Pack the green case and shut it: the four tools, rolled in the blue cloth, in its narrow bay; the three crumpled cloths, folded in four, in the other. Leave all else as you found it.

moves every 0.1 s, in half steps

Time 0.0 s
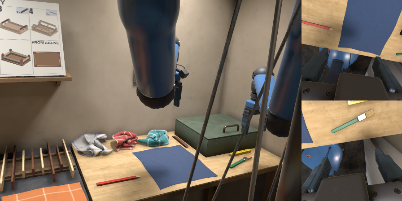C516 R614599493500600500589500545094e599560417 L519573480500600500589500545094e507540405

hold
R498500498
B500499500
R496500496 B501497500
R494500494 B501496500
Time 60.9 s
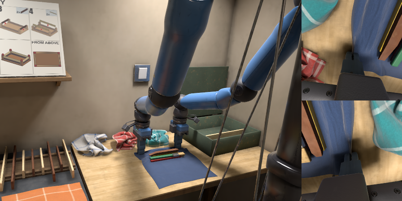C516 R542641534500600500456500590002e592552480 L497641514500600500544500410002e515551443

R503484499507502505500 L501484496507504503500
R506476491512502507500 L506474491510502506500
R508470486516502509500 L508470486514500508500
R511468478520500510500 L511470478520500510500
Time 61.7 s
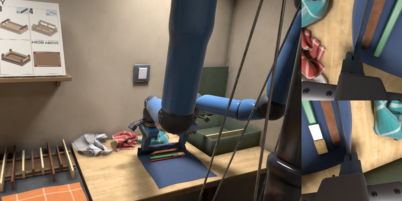C516 R546631526487596526459471587002e612562457 L502631506486596526541529413002e523562413

R518496466523500512500 L518494466523500512500
R517500468523500513500 L517500468522500511500
R514504471519500512500 L514504471520502510500
R507504483510500506500 L509504484512502507500
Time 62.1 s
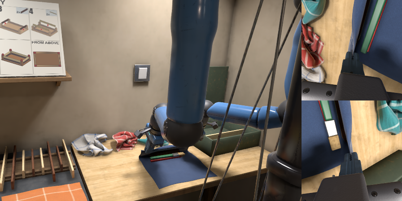C516 R550630519478588542463453580002e624563446 L505630498479589541537547420002e526563396

R501502496504500501500
R499502502 L499502502
hold
hold
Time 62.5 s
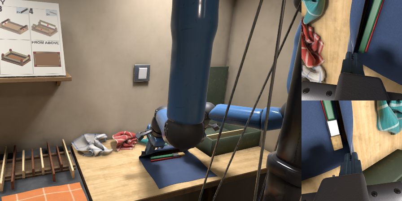C516 R550631518478587543463451579002e625563445 L506631498478588543536548420002e526563395

hold
hold
R501498496
hold
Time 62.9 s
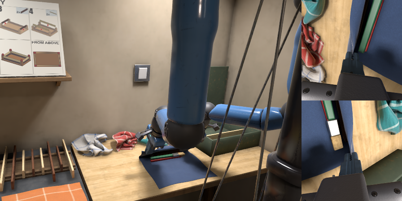C516 R550631518478587543463451579002e625563445 L506631498478588543536548420002e526563395

L500500500
hold
hold
hold
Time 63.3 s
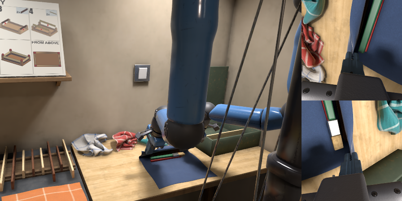C516 R550631518478587543463451579002e625563445 L506631498478588543536548420002e526563395

R507504488507500503500 L505504487507500503500
R513508477514500508500 L512508475515500506500
R515510474516500509500 L516510472518500509500
R513510473516500509500 L514510475516500509500
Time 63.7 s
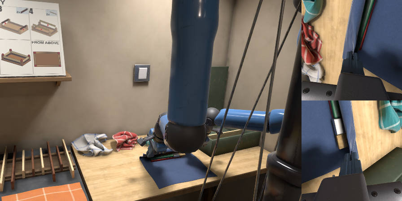C516 R552632514474583550466444575002e631562441 L508632494474583550534556425002e526562387

R512514477514500508500 L512512477515500506500
R509516482512500507500 L510516480513500505500
R508516486511500504500 L508518486510500506500
R507514488509500504500 L504514489509500506500
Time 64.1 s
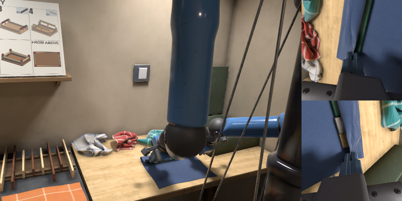C516 R555635509471576558469435569002e637561439 L510636489470576558531565431002e525561381

R503508493 L503508493
hold
hold
hold
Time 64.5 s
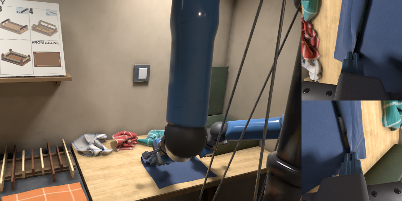C516 R555637508470574560469433568002e637561439 L511637488470574560531567432002e524561380

hold
R500500500
R501502498 L501502498
R503506493 L503506493
R505508493500500500512 L503506493500500500512
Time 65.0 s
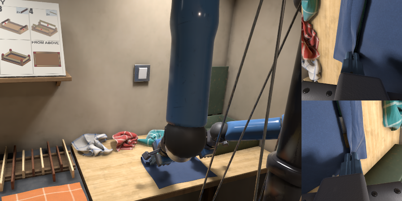C516 R555637508470574560469433568002e638561439 L511637488470574559531567432002e524561380

L501504496
R501500498
hold
hold
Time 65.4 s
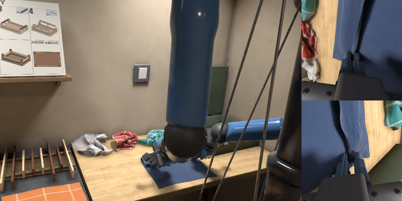C516 R556638507470574560469433568014e638561439 L511638487470574559531567432013e524561380

R500500500
R501498496 L501496496
R506492491 L506492491
R507490488 L508490486
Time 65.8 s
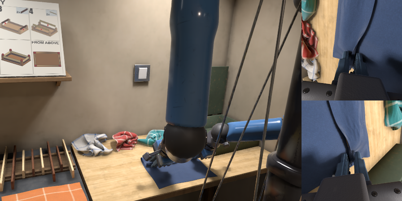C516 R556637507470574560469433568014e639561439 L511637486470575559531567432014e524560379

R508488486 L508488486
R507480488493500497516 L505478487493500497516
R506464491480500490500 L504462491480498490500
R496462499472500484526 L503464503472500484526
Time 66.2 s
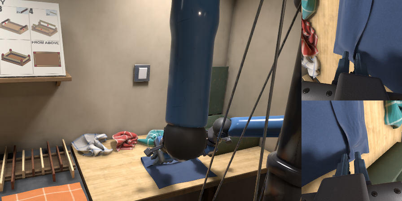C516 R558632504473579554467439572014e641560438 L513632483472579554533561428014e524560376

R480476507470500484500 L503478519470500484500
R471488514469500486532 L502488527469500486524
R469492518469500486500 L501490530469500486500
R470492516472500484513 L501490530470500484511
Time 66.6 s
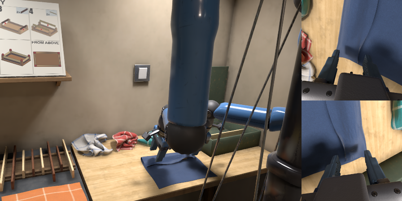C516 R552628506482592534461462584051e629562443 L513628489482592534539538416051e526562390

R471490514472500484500 L502490527472500484500
R471488512472500484511 L502488527471500486510
R471486512472500484500 L502488527471500486500
R478488511477500488500 L503490520478500489500
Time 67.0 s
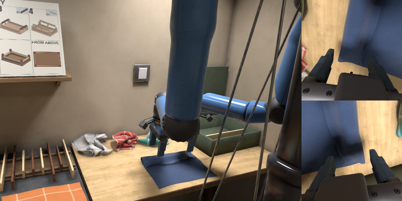C516 R546626509494599513458486590072e613562454 L514626495494599512542514410072e525562408

L501494509490500494500
hold
hold
R501498498
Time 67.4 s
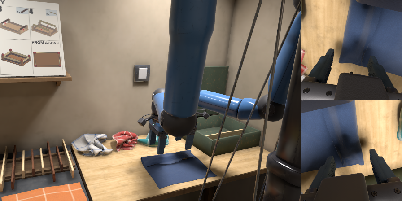C516 R545625510496600508458491590072e610562456 L514625496496600508542508410072e524562412

hold
hold
R497502503
hold
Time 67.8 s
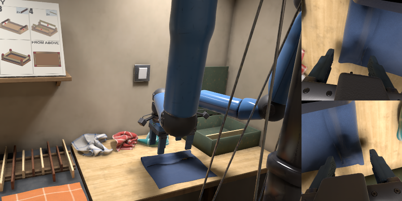C516 R544625510496600508458491590072e610561457 L514625496496600508542509410072e524562412

hold
hold
R498516499494500498500 L501518503496500499500
R494534500491502496500 L501536507491502496500
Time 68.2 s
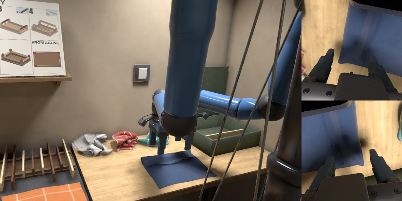C516 R544627510497600506458493590072e609561458 L514627496497600507542507410072e524562413

R490540503491502496500 L501540509490502494500
R492540503491502494500 L501538507491502494500
R496532500 L500532504494502498500
R499522497498500499500 L500524500
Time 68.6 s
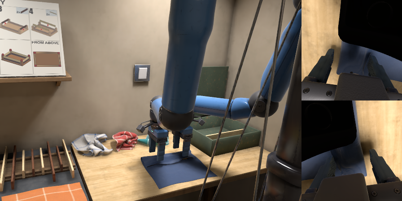C516 R542636510500600500459500591072e604560461 L514635498500600500541500409072e523560420

R501518498 L501518496
R503518499 L501518498
R500518500 L500516500
R500514500 L499512502
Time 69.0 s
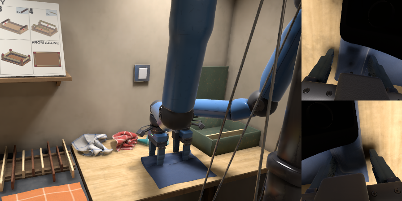C516 R543640510500600500459500591072e603560462 L514640497500600500541500409072e523560421

L499508502
R500502500
hold
R501500498500500500496 L501498498500500500496
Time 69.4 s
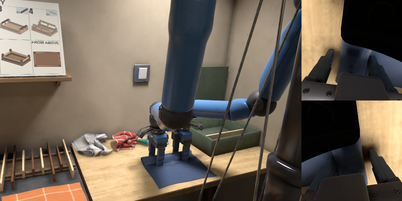C516 R543641510500600500459500591072e603559463 L514641498500600500541500409072e523560421

hold
hold
hold
R499498502500500500496 L500500500500500500496
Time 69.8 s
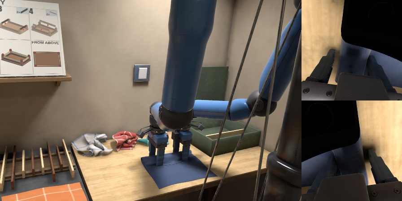C516 R543641510500600500459500591068e603559462 L514641497500600500541500409068e523560421

hold
R500500500500500500496 L500498500500500500496
hold
hold
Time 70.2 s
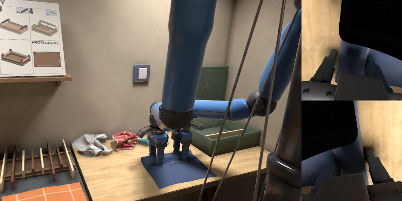C516 R543641510500600500459500591060e603559463 L514640497500600500541500409060e523560421

R500498500500500500496 L500500500500500500496
hold
R500500500500500500496 L500500500500500500496
hold
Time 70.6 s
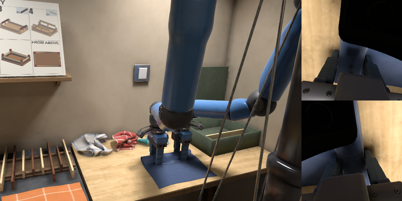C516 R543641510500600500459500591052e603559463 L514641497500600500541500409052e523560421

R500500500500500500496 L500500500500500500496
hold
R500498500500500500497
hold
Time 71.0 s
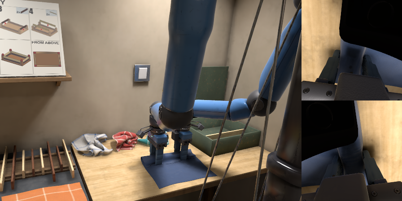C516 R543641510500600500459500591046e602559463 L514641497500600500541500409048e523560421

hold
R501500498500500500496 L500498500500500500496
hold
R500500500500500500496 L500500500500500500496
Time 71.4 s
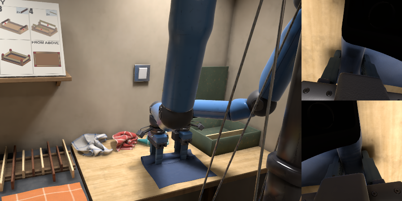C516 R543641510500600500459500591042e603559463 L514640497500600500541500409044e523560421

hold
R500500500500500500496 L500500500500500500496
hold
R500500500500500500496 L501500498500500500496
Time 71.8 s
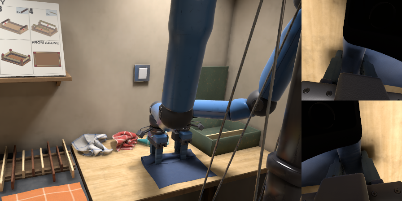C516 R543641510500600500459500591039e603559463 L514641498500600500541500409039e523560421

hold
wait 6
R501500498500502500511 L500500500500500500511
hold
hold
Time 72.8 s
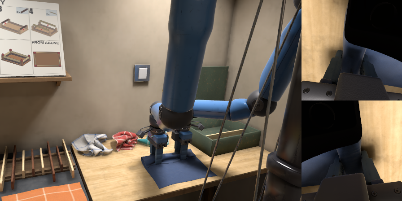C516 R543641510500600500459500591039e603559463 L514641497500600500541500409039e523560421

hold
hold
hold
hold
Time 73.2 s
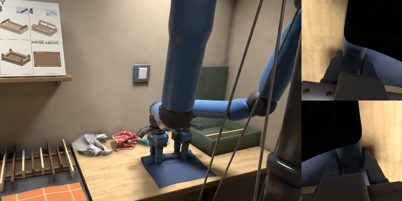C516 R543641510500600500459500591050e603559463 L514641497500600500541500409039e523560421

hold
hold
hold
R500494500 L500494500
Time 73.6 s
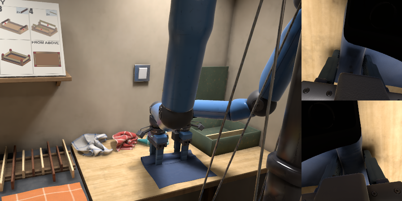C516 R543641510500600500459500591050e603559463 L514641497500600500541500409050e523560421

R500484500 L500484500
R500478500 L500478500
R500478500 L501478498
R507472494 L504470491
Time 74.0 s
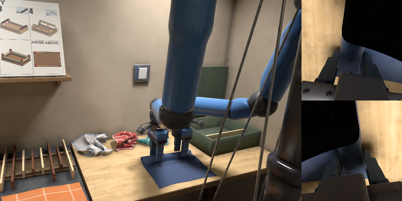C516 R543636510500600500459500591050e603560462 L514636497500600500541500409050e523560420

R516460483 L504460478
R526464467502500501495 L510466459500500500495
R538484448 L516484438
R544498438500500500491 L519498426500498500491
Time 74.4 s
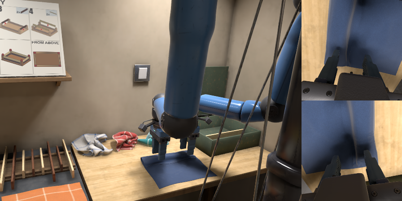C516 R549630501500600501459499591050e612562455 L517630487500600500541500409050e524562410

R545502436 L520502424
R542504437498500499486 L519502426500498500493
R542504439 L518502428
R542502439500500500496 L520502428498498499495
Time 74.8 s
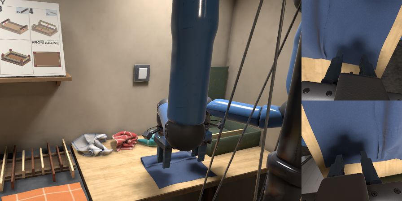C516 R559631487500600500459500591032e624563446 L521630470500600500543500410032e526562393

R543502440 L521502426498496499500
R543510442 L519510430
R536522448 L518522438
R525522465 L513522458
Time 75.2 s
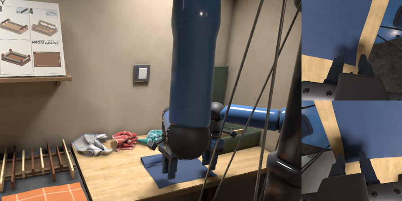C516 R568634475500600501459499591032e637561440 L525634455500600500544500410032e525560378

R512512486 L505512483
L501502498500500500500
L499500502
hold
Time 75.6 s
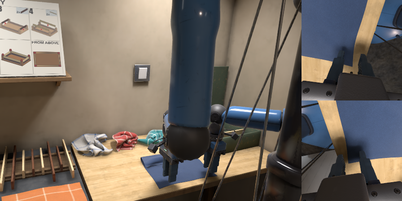C516 R568635474500600500459500591032e639561439 L526634454500600500544500410032e525560376

R501504498 L500504500
R501514498 L499514502
R500520500 L498522506
R499522502 L497524507
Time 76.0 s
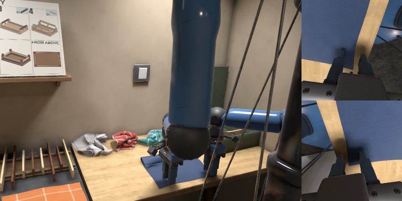C516 R569638474500600500459500591032e638561439 L525638455500600500544500410032e525560377

R499520502 L496520505
R498516499 L499514504
R498510499 L500508500
R500506500 L501506498
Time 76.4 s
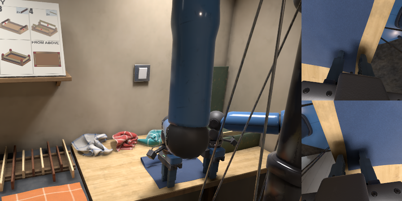C516 R568641474500600500459500591032e637561440 L525641456500600500544500410032e525560379

R500502500500500500495 L500504500500500500495
R499502502 L499502504
R498502506500500500490 L498502506500500500490
R498502506 L498502506
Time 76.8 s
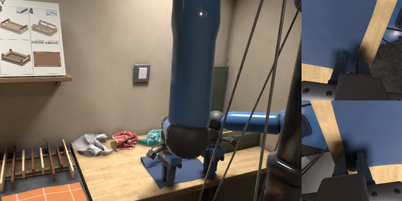C516 R568641475500600501459499591022e637561440 L525641457500600500544500410022e526561379

R498502506498500499494 L496502505498500499493
R498502506 L496502505
R499502504500500500496 L499502504500500500496
R498502506 L499502504
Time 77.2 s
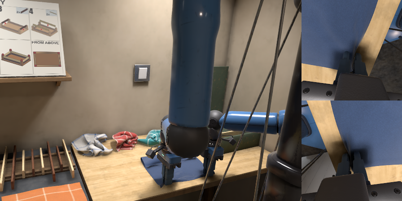C516 R567641476500600500459500591011e636561440 L524641458500600500544500410011e526561381

R498502506500500500496 L496502505500500500496
R498502506 L495502507
R498502506 L498502506
L499500504
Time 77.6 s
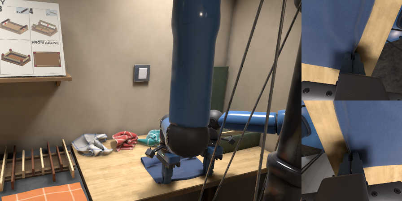C516 R567641477500600500459500591006e635561440 L524641458500600500544500410006e526561382

R499502504
L499502502500500500495
hold
hold
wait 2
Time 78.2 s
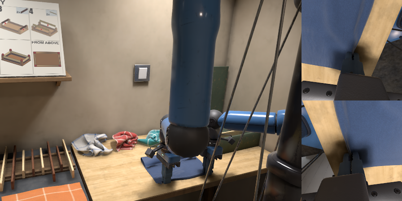C516 R567641477500600500459500591006e634561441 L524641459500600500544500410003e526561382

R498492506500498500500 L499490504500502500500
R496478511 L497476507500506500500
R494464515500498500495 L496464511
R493454517 L493454517
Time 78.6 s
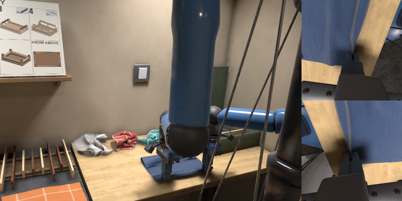C516 R566637479500600500458500591005e634562441 L523636460500600500542500409003e526561382

R490444524 L488446523
R485440533 L485440533
R478440545 L480440546
R473444556 L475444557
